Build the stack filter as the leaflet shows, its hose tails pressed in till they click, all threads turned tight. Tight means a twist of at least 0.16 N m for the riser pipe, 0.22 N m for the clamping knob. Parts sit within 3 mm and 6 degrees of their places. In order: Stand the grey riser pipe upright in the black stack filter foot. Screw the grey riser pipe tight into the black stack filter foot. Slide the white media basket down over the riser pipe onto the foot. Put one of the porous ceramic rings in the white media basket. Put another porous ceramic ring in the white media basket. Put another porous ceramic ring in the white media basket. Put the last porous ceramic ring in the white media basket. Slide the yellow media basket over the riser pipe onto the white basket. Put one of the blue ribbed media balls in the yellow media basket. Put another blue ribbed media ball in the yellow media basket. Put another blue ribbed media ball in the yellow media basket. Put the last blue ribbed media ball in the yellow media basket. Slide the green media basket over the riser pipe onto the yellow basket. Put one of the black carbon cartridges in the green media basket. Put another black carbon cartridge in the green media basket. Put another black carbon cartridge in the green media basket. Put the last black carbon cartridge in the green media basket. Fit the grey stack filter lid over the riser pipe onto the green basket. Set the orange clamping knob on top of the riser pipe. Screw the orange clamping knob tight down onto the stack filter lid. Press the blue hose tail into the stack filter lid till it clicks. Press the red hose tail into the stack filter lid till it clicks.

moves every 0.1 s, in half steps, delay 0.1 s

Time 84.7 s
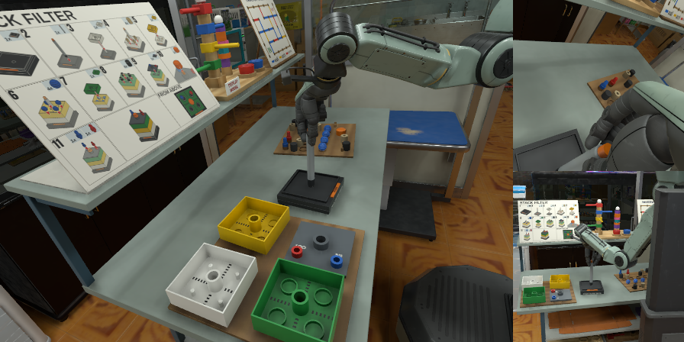C531 R525580419500600492486507599011t520541649i530570650m509572649r487552567e616541406

hold
R500500502500500500500
hold
hold
hold
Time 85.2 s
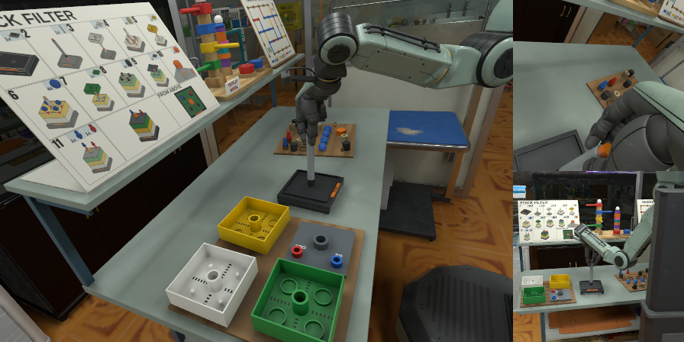C531 R525580419500600493486507599011t520541649i530570650m509572649r487552567e617541406

R502500502498496498500t500509497i500496498m499496498
R503500504498490498500t500503499i500499499m500499499
R503500504498472498500t500499500i500501500m500501500
R502500502500452498500
R502500502500434500500t499500500i500501500m500501500
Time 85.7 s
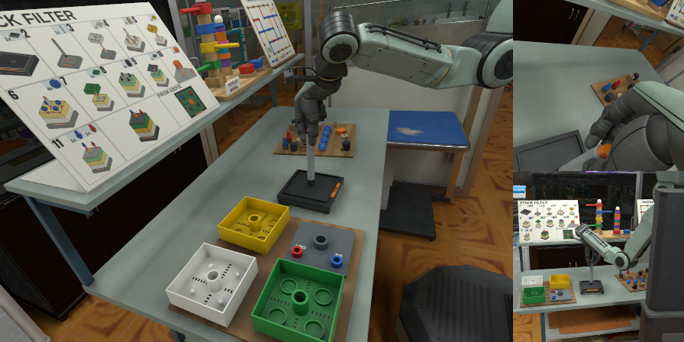C531 R525580419502600492472508596014t521539649i531571650m508573649r487552567e620543408

R502502500500424500500t499500500i500501500m500502500
R502502500500420500500t499498500i500503500m500504500
R500500500498420500500t499493499i499508500m500507500r500498503
R500500498498422500500i499508500m500505501r500497507
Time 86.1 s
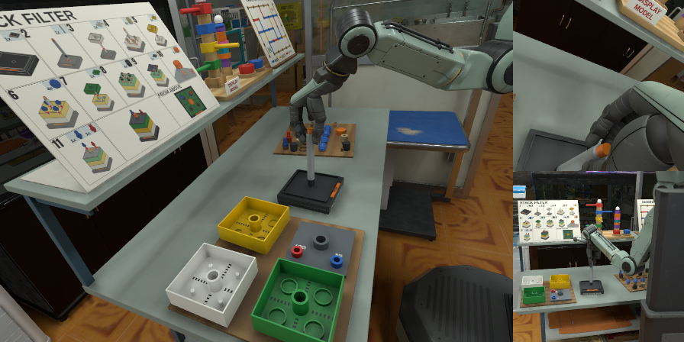C531 R526580419507600495426508567018t520538649i531574650m508576649r487552567e630548412

R500500498500424500500t500496500i500505500r500497508
R500500498500426502500i500501500r500498508
R502500498498428502500t500501500m500499500
R502500500498428500500t500501500i500499500r500500504
